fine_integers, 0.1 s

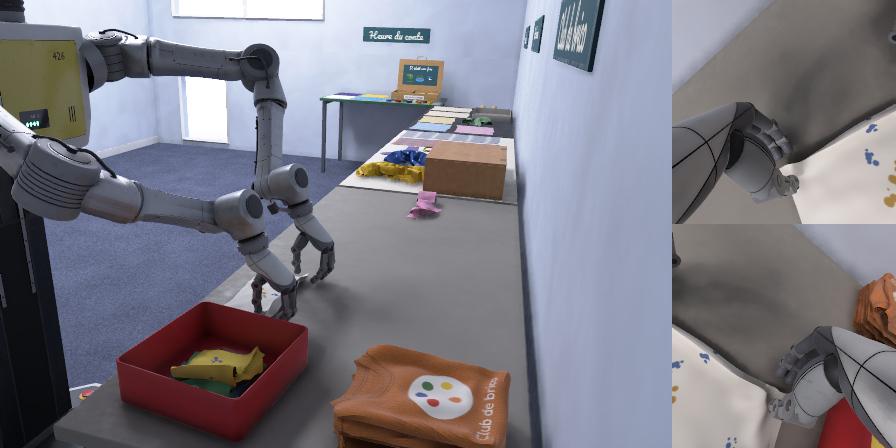R 658 -5 29, -26 0 -97, 97 1 -26, 30, tips 15 28 134, 25 74 135, 7 74 135, -12 74 131. L 657 213 28, -26 0 -97, -97 -1 26, 30, tips 15 -27 134, 25 -74 135, 6 -74 135, -12 -75 132. Base. Camera 1104 -935 586, -29 90 -33, 95 32 3
65765,-452,2879,-20763,-20877,2724,2957,1484,2776,13389,2489,7357,13507,656,7351,13512,-1171,7385,13120,65708,21341,2812,20920,-20709,-2748,3031,1476,-2748,13416,2505,-7379,13517,619,-7419,13549,-1174,-7462,13154,0,0,0

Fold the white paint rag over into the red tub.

66052,-482,2944,-20771,-20885,2730,3029,1477,2684,13389,2484,7342,13501,667,7425,13474,-1170,7489,13118,66009,21317,2974,20927,-20711,-2747,3025,1449,-2686,13401,2502,-7372,13519,613,-7483,13557,-1173,-7515,13152,-2,-9,0
